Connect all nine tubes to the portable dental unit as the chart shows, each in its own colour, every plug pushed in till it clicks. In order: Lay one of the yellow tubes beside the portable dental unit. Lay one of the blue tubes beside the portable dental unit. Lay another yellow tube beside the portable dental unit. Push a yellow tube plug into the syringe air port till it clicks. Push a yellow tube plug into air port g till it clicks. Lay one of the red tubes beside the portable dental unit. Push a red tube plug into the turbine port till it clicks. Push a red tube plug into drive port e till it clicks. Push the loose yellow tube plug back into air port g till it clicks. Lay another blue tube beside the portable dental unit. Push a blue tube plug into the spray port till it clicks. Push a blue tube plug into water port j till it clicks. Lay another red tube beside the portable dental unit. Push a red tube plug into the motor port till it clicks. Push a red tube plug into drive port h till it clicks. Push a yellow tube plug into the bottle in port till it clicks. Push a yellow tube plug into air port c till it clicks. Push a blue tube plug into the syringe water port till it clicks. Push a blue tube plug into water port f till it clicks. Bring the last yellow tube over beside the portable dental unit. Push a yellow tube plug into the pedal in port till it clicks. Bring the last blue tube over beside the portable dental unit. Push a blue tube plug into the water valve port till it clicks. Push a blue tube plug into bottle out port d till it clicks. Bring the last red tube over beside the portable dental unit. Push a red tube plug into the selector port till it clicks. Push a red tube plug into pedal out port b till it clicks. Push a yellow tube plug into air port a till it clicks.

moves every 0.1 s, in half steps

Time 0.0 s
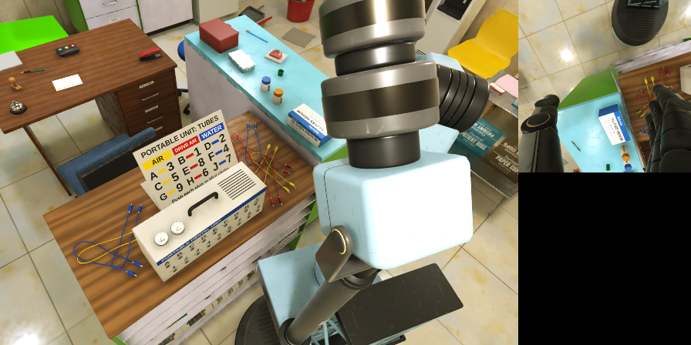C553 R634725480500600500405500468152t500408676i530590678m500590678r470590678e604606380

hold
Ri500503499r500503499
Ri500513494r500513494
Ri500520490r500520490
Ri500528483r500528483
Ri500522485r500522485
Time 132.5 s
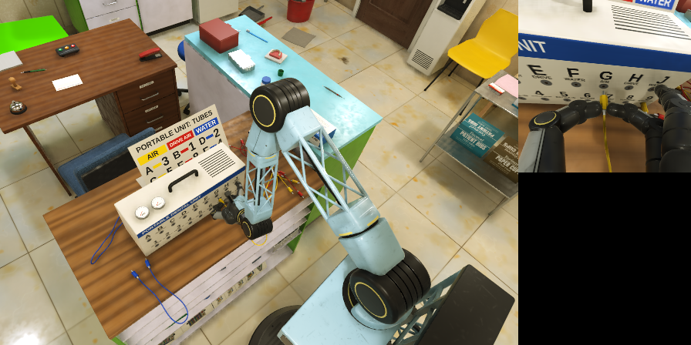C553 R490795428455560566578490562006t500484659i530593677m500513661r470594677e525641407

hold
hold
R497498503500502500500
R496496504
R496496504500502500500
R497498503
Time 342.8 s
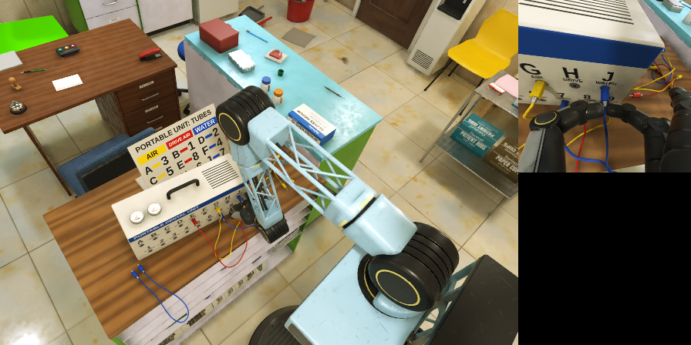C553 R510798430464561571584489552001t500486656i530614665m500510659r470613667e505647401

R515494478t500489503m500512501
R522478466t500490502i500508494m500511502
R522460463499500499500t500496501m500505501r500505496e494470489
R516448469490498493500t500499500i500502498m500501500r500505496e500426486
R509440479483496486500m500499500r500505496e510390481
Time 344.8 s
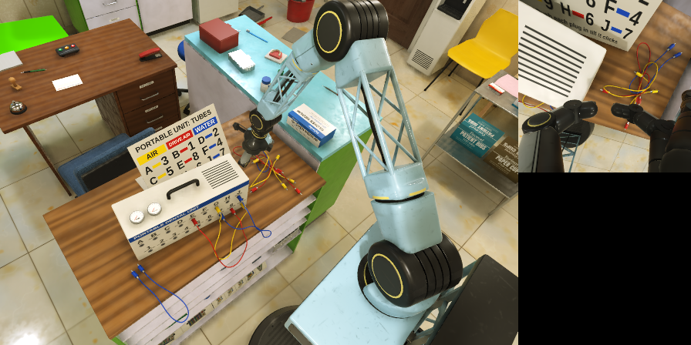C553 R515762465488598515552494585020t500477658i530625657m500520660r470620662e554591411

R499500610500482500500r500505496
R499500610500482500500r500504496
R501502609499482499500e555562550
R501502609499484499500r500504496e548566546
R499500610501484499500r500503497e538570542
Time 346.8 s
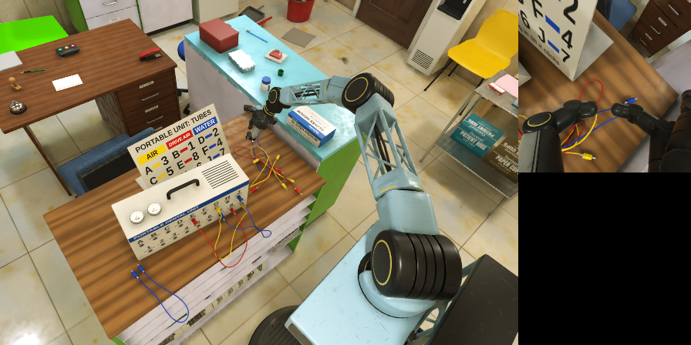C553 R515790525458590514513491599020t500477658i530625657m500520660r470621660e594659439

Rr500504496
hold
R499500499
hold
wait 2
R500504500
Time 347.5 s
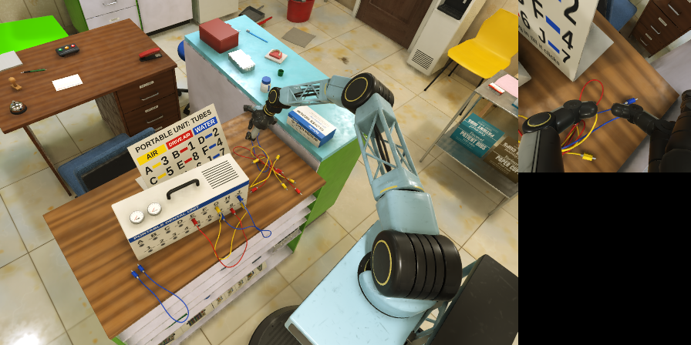C553 R515790525458590514513491599020t500477658i530625657m500520660r470621660e594659439

R500514500e496512499
R499530499e497528500
R499544499e499542499
R500552500e499550499
R500556500e499556501
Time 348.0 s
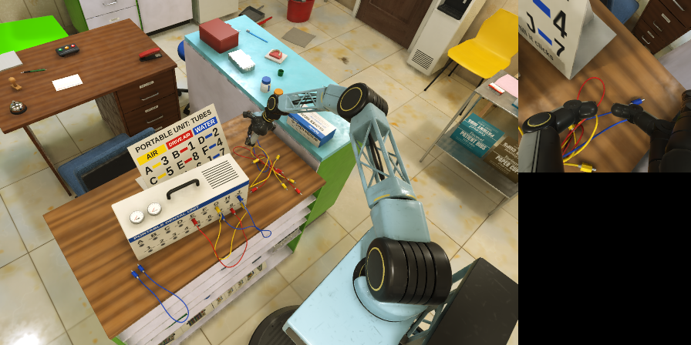C553 R515801525458590513513491599020t500477658i530625657m500520660r470621660e593668439

R500544500e499544501
R500532500e500532500
R500528500e501530499
R500526500e501528499
R500514500
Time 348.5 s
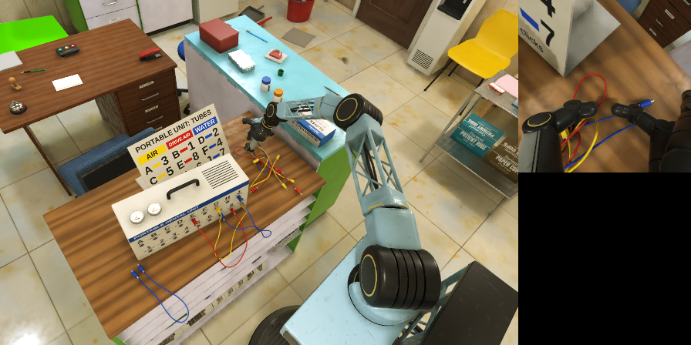C553 R515810525458590514513491599020t500477658i530625657m500520660r470621660e593678439

hold
hold
hold
hold
R487514504
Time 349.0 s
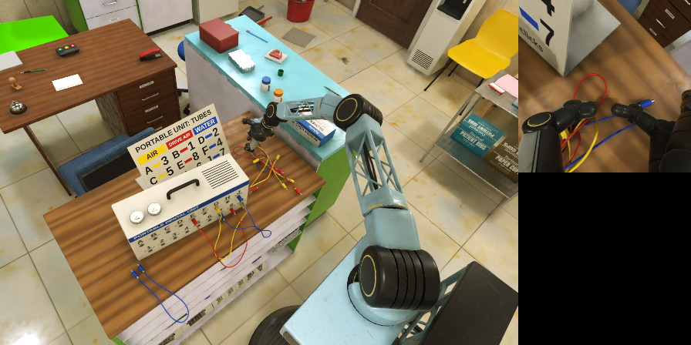C553 R515810525458590514513491599020t500477658i530625657m500520660r470621660e593678439

R473526508
R462538511r500505496
R461540512
R468538508r500503497
R477532506
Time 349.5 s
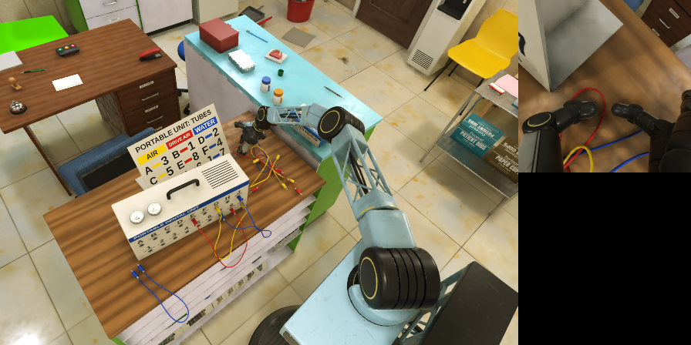C553 R505820528458590513513492599020t500477658i530625657m500520660r470625657e583691438

R489528503
R497526500
R500522500t500500501
Rt500502502m500497500
Rt500502503m500495500r500499501
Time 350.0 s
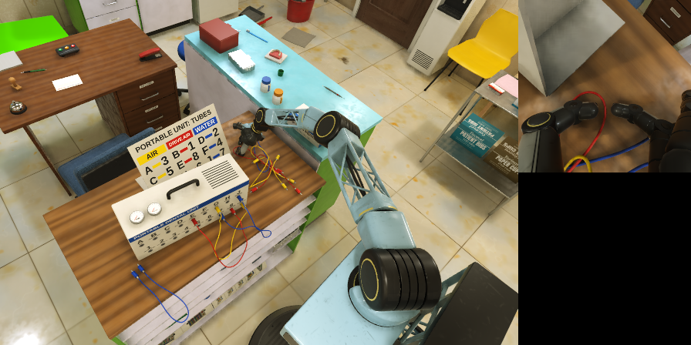C553 R504822528458590513513492599017t500479655i530625657m500519660r470626656e581695438

hold
Rt500502503m500495500
Rm500495500
Rt500501503
Rt500502503m500495501
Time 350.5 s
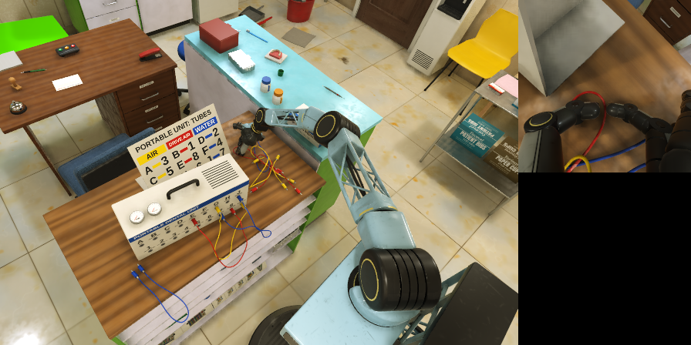C553 R504822528458590513513492599008t500481655i530625657m500512660r470625656e581695438

Rm500496501
Rt500502502m500495500
Rt500503502m500495500
Rm500495500
Rm500496501
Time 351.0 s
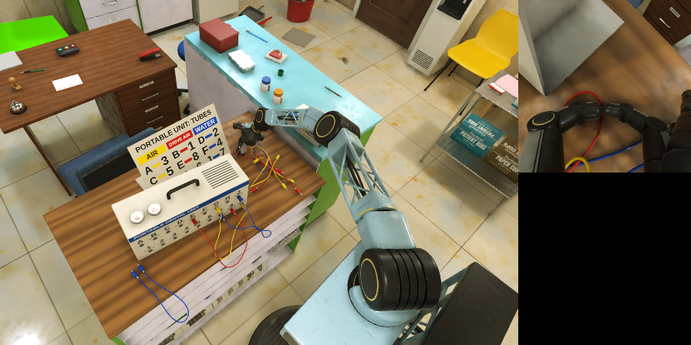C553 R504822528458590513513492599000t500485655i530625657m500506659r470625657e581695438

Rt500502503m500496501
Rt500503503
R501520499t500503502
Rt500501500i500499501m500495497r500499501
Rt500507497i500494505m500486491r500494505
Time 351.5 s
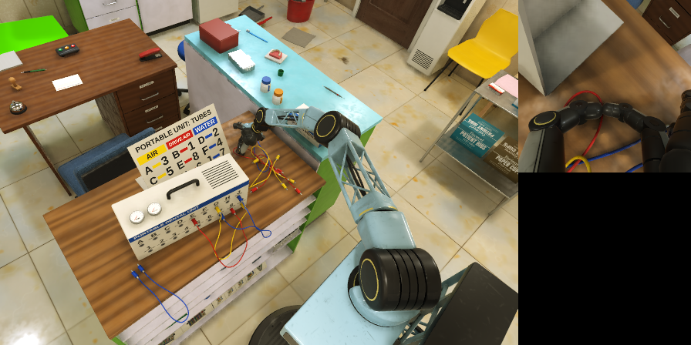C553 R505822528458590513513491599000t500485656i530624657m500505660r470624657e581695438

Rt500512494i500493506m500479485r500493506
Rt500513494i500492506m500477484r500493506
Ri500492506r500492506
Ri500492506
Rt500513493i500492505r500492506
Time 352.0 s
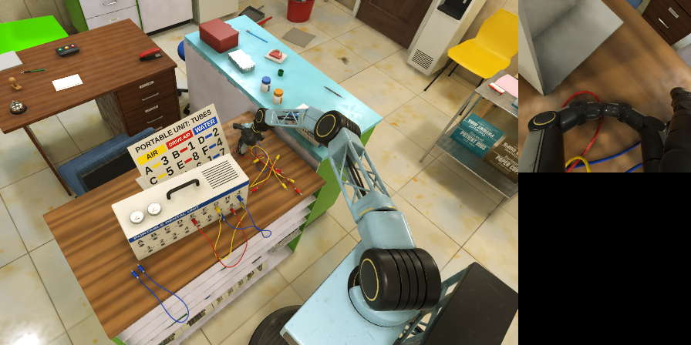C553 R505822529458590514513491599000t500486656i530612667m500504660r470620661e581695438

Ri500492505r500492506
R500510497t500514493i500492505
R501494499i500492505
R504474496499496501500i500492505m500477483r500492506
R510454490499492499500t500514492i500492504m500476482r500492506
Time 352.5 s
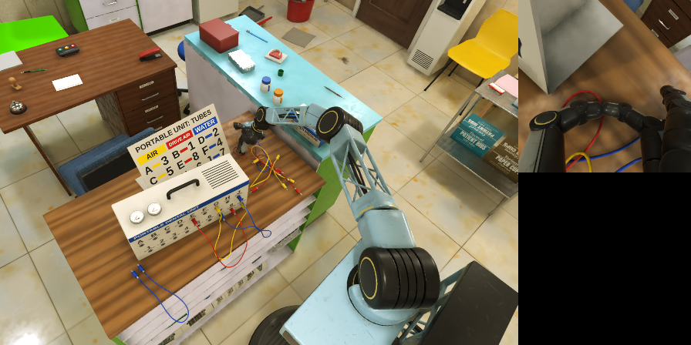C553 R505819528458590513511490599000t500486657i530600674m500504661r470613666e582691438

R519440483499486499500t500513493m500477484r500492505
R531432477499480496500t500511494m500480486r500492505
R536428474500476494500t500513493i500497501m500478484r500492505
R535424472500474494500t500514491m500476482r500492505e544434501
R535424470497472494500t500515491i500499500m500475481r500492504
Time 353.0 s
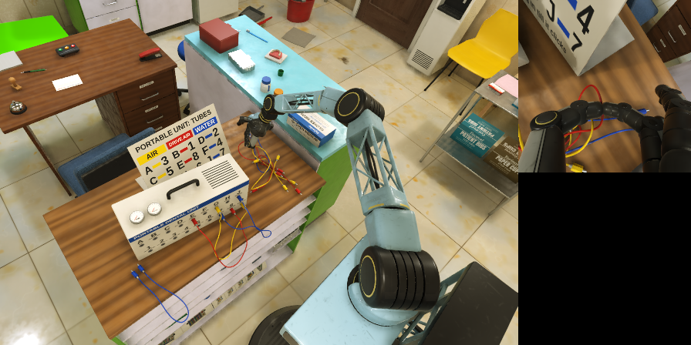C553 R513800521460592506491489599000t500486658i530594676m500504661r470601673e592672439

R536426471498470493500
R535428470501468493500
R533432468503466491500r500497501
R533436468504464490500
R532444470504464490500
